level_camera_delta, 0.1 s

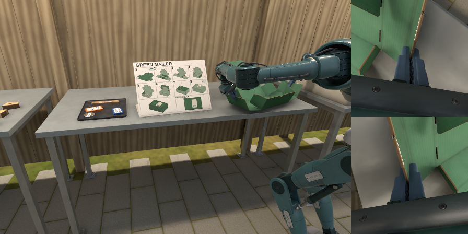R 768 396 1364, -48 85 -23, -75 -53 -39, 2. L 341 397 1130, 46 85 25, -74 53 -42, 2. Base. Camera 475, 0 42 91, 100 -1 0

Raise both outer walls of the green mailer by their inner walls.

R491486494504498493498 L509486505496502507498 B500500500
